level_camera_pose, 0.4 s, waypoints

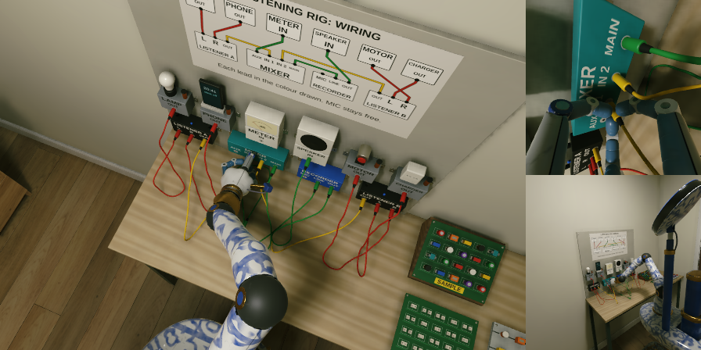R -32 1173 523, 23 49 84, -43 83 -36, 8, tips 0 -10 129, 11 6 130, -12 5 130. Base. Camera 1282, 1 93 38, 100 -1 0
R492793381523549584457583464008t500500500i500500500m500500500 B500500500

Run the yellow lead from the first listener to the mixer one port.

R492793381523549584457583464000t500505498i489495494m511495494
